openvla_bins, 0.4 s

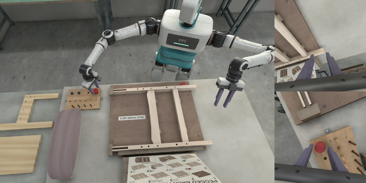R -330 -12 1200, 0 48 88, -45 78 -43, 54. L 504 78 927, -9 85 53, 98 16 -8, 43. Base. Camera 1911, 0 -48 -88

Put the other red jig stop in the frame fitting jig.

128 133 138 130 127 127 108 128 128 128 128 128 128 85 128 128 128
